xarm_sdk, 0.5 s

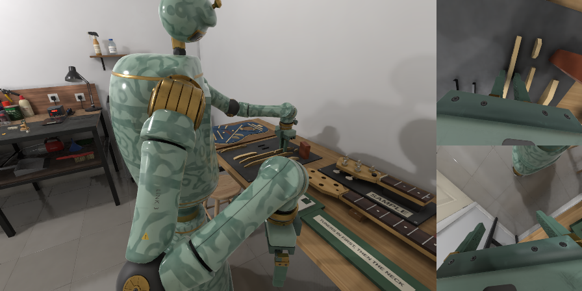R 242 -361 86, -1 1 -100, 18 98 1, 110. L 534 290 18, 0 0 -100, 33 -94 0, 19. Base. Camera 101 -662 511, 7 90 -42, 99 -10 -4
right.set_servo_cartesian([241.7, -360.9, 85.6, 179.7, -0.4, 169.8])
right.set_gripper_position(850)
left.set_servo_cartesian([533.9, 290.3, 17.8, -179.9, 0.2, 19.5])
left.set_gripper_position(147)
base.move(0.0, 0.0, 0.0)

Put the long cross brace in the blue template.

right.set_servo_cartesian([241.6, -361.0, 85.6, 179.7, -0.4, 169.8])
left.set_servo_cartesian([533.4, 291.0, 18.3, -179.9, 0.2, 19.5])
left.set_gripper_position(0)
base.move(-0.1, 0.1, 0.0)
